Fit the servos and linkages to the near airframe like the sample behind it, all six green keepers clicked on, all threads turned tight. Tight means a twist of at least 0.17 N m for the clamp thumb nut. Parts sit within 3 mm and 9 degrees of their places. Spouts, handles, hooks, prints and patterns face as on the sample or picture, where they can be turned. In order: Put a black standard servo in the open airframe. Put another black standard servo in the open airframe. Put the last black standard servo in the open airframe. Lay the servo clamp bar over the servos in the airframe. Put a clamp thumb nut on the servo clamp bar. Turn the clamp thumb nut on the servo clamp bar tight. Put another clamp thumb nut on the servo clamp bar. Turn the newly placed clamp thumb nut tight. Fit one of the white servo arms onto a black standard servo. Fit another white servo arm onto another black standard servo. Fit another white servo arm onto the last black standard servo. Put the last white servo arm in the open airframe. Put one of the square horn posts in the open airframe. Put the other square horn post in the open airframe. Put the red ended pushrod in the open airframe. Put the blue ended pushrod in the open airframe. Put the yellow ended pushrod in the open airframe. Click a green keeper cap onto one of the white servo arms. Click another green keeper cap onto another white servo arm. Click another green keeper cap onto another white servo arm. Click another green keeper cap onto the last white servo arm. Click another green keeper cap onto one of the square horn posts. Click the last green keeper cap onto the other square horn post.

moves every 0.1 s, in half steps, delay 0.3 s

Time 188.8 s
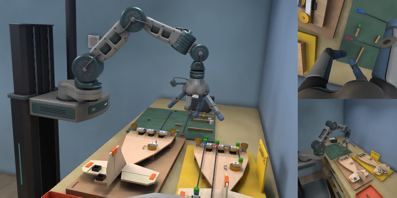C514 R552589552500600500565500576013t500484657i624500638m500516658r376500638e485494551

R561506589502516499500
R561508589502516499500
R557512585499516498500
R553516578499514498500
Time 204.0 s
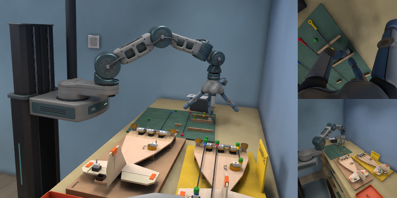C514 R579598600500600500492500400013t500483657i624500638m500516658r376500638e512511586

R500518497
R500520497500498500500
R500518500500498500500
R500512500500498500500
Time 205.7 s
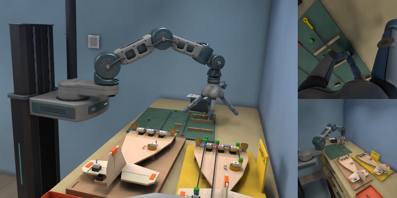C514 R580603600500600500495500400001t500490658i624500638m500510659r376500638e513512586

hold
R499476498i499500501r501500501
R494452492
R481444472500502500500
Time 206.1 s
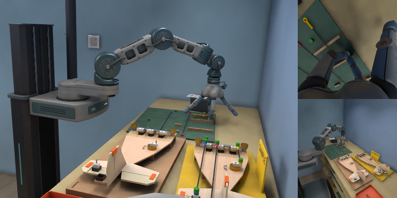C514 R580603599500600500495500400001t500490657i621500641m500510657r379500641e513513586

R468450449
R455458426500504500500
R446466413500504500500e450452438
R440472410500504500500
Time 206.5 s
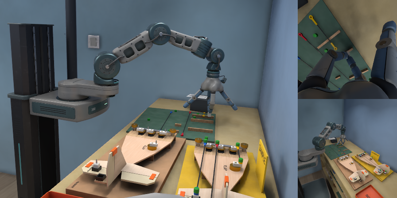C514 R577593596500600500494500400001t500490657i620500642m500510657r380500642e510507584

R442476408500506503500
R443478410
R443478410500504503500
R442476408500506500500
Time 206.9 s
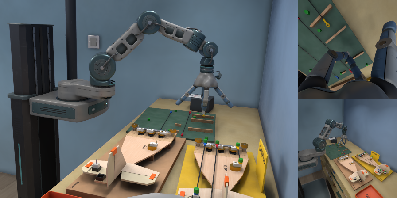C514 R565586577501600500491500400001t500490657i620500642m500510657r380500642e499496572

R442476408
R442478408500504503500
R442478408500504503500
R442478408500506500500
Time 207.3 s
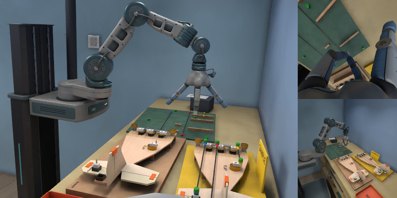C514 R552581557501600500487500401001t500490657i620500642m500510657r380500642e487489561

R442476408500506500500e446486456
R442476408498504501500e450490458
R442478408498504501500
R443478410500504500500
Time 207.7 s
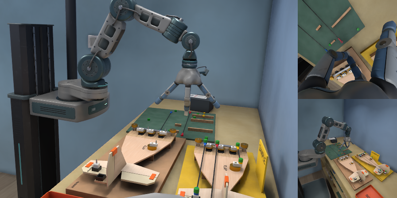C514 R539577538501600500484500401001t500490657i620500642m500510657r380500642e475484551

R443476410501504502500
R442476408500506503500
R443478410498506501500
R443478410
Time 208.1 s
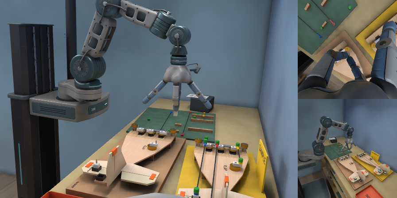C514 R527572518501600500481500402001t500490657i620500642m500510657r380500642e464482543

R442478408500504500500
R442480408500506500500
R442484408
R442486408498504501500
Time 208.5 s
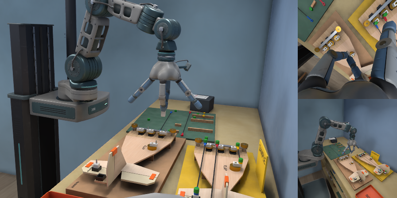C514 R514567498501600500478500402001t500490657i620500642m500510657r380500642e456481537

R441488407498506501500e479512456
R442490405
R441494407500504500500
R442500408500506500500
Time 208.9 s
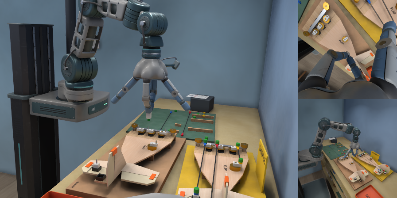C514 R501563478500600500475500403001t500490657i620500642m500510657r380500642e451482529

R442506408
R442514408497504500500
R445522411497506500500
R449538418
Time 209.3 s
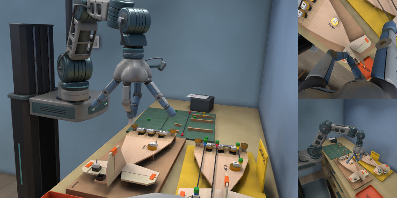C514 R488562458500600500471500404001t500490657i620500642m500510657r380500642e447486518

R453556425500504500500
R465576444
R478586464497502500500
R491576482
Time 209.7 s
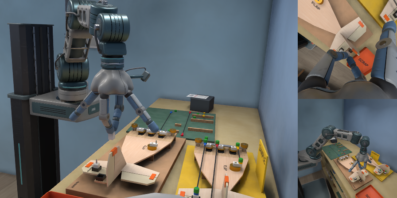C514 R476569440500600500468500405001t500490657i620500642m500510657r380500642e445493506

R498556494
R501530502
hold
hold
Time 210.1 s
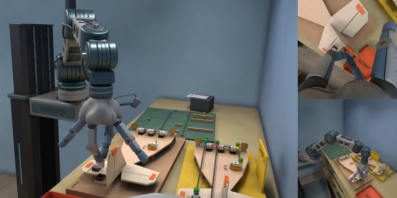C514 R471585432501600499467500406001t500490657i620500642m500510657r380500642e444501497

R500500500
hold
R500504500502502499500
R500508500
R502512499
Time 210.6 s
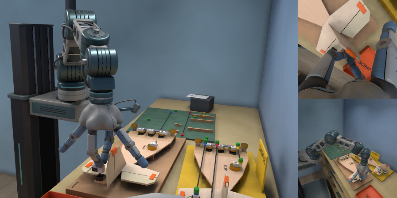C514 R472588433501600499467499406001t500490657i620500642m500510657r380500642e444501497

R502512499
R500510500
R498508501
R500506500
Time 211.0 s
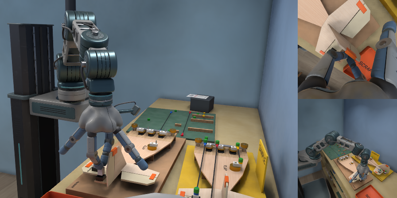C514 R472589432501600499466500406001t500490657i620500642m500510657r380500642e444502496

hold
hold
hold
R498508501
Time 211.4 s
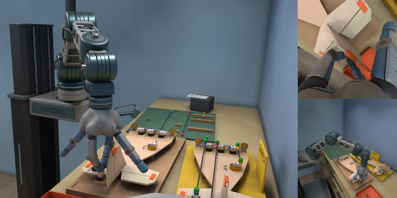C514 R472591432501600499466500406000t500490657i620500642m500510657r380500642e444503496

R498512501
R500514500e494506495
R501516502
R498518501
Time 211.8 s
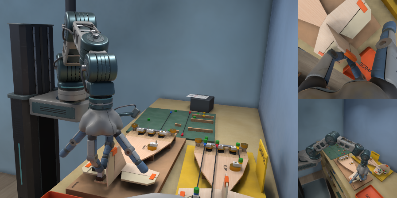C514 R472591432501600499466500406000t500490657i620500642m500510657r380500642e444503496

R501518502
R501518502
R501524502
R501528502
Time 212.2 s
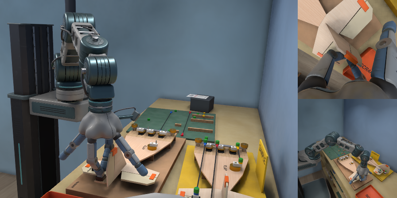C514 R472593432501600499466499406000t500491657i620500642m500509657r380500642e444504495

R501530502
R500532500
hold
hold
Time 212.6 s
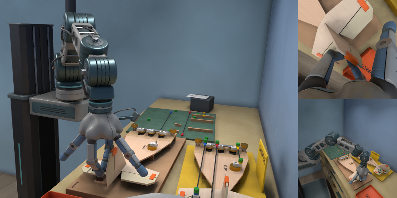C514 R472594432502600498466499406000t500491656i620500642m500509656r380500642e444504495

R501522502
R501514502
R501508502
R501502502t500501500m500498500
R500500500m500499500
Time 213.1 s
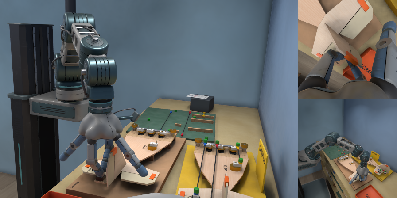C514 R472594432502600499466499406000t500491656i620500642m500509656r380500642e444504495

R500502500t500499499m500501499
Rt500497499m500503499
Rt500496499m500503499
Rt500497500m500503500
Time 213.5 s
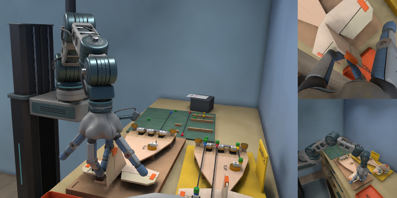C514 R472593432501600499466500406001t500490657i620500642m500510657r380500642e444504495

hold
hold
R501500502501500502500t500499501i501500499m500501501r498500499
Ri503500497m500502501r497500497
Rt500499501
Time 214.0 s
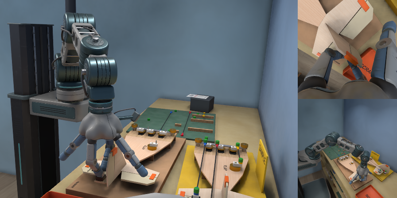C514 R472594432501600499466500406007t500486656i620500642m500513656r380500642e444504495

hold
Rt500499500
Rt500499500i501500499m500501500r499500499
Ri501500499
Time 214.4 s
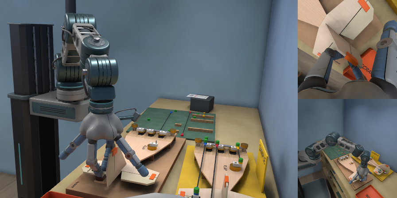C514 R472594433500600500466500406010t500485657i622500640m500515657r378500640e444504495

Rt500489504m500512504r499500499
Rt500464508i501500499m500537508
Rt500441505m500562505
Rt500440498m500565497
Rt500456492m500547492
hold
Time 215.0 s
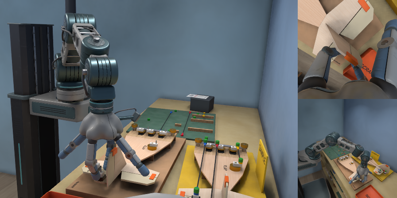C514 R472594433500600500466500406054t500462664i624500639m500536663r376500639e444504495

hold
hold
R500476500t500505500m500495500
R501450502t500512500m500488500
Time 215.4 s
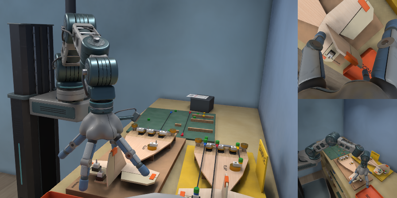C514 R472594433500600500466500406160t500408658i624500638m500591658r376500638e444504495

R507428515500496500500t500512500m500488500
R516418533501490502500t500511500m500489500
R527426555501484502500t500512500m500489500
R536442573500478500500t500512500m500489500
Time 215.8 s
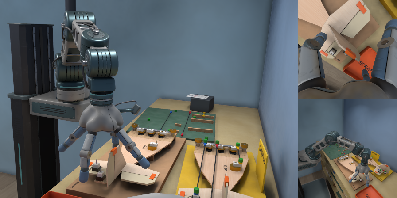C514 R472586433501600500466500406150t500416658i624500638m500585658r376500638e444502496

R540462585500476500500t500511500m500489500
R542476594501476502500t500511500m500489500
R544488597501474502500t500512500m500489500e500470556
R546496596502474499500t500511500m500489500
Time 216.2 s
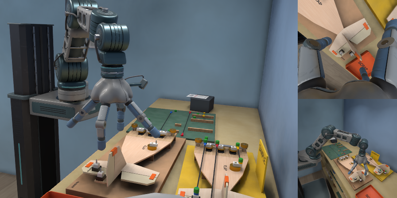C514 R478572446501600499480499402123t500430658i624500638m500572658r376500638e444492506

R543504595502476499500t500512500m500489500
R546508596503476500500t500512500m500489500
R547512597501474502500t500512492m500488500
R546516596501474502500t500512481m500488493
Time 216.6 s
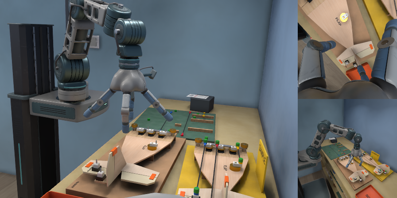C514 R488570466501600499498499400096t500444658i624500638m500560658r376500638e444485519

R545518594502476499500t500513472m500487483
R545520594502476499500t500511478m500488475
R543522595500474500500t500511488m500488476
R545524594500474500500t500510496m500489484
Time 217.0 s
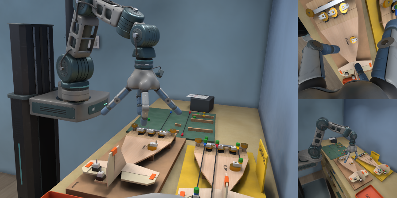C514 R498573487500600500517500402065t500460645i624500638m500545655r376500638e446481529

R545524594501476502500t500513499m500490492
R545524594503476500500t500511500m500491497e526502520
R543526595502474499500t500505500m500487499
R544526593502474499500t500501499m500497498
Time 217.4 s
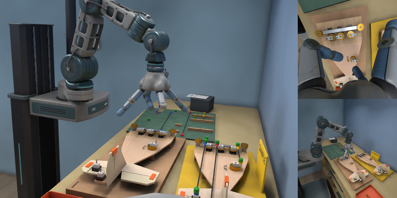C514 R508578508500600499536499407037t500475628i624500638m500531629r376500638e450480537

R545524594500476500500t500504497i498500502m500494496r502500502
R545526594500476500500t500501499i500500499m500498499r500500499
R544526593502474499500t500504498i498500502m500493497r502500502
R544524593502474499500t500505496i495500504m500491494r504500504
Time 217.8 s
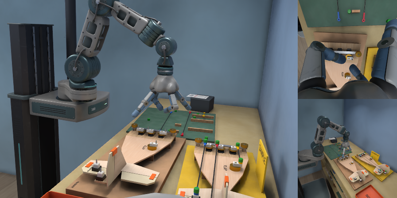C514 R518583528500600500553500415019t500482627i624500638m500521627r376500638e457480543

R545524594500476500500t500500501i501500499m500500501r499500499
R545524594500476500500t500497503m500501504
R545526594502474499500m500503505
R544526593502474499500
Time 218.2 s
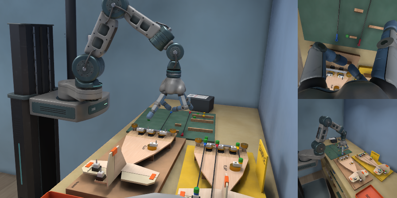C514 R528589549500600500568500426007t500487624i621500641m500514623r379500641e467482550

R544524593499476498500
R545524594499476498500
R543524595502474499500
R542526591502474499500e545534549
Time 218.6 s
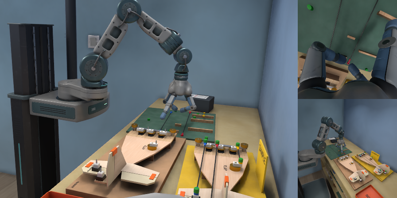C514 R537595569500600500580500440013t500484628i624500638m500516627r376500638e479486560

R538530582500478500500
R532534568500480500500
R523538546502486499500
R511536521
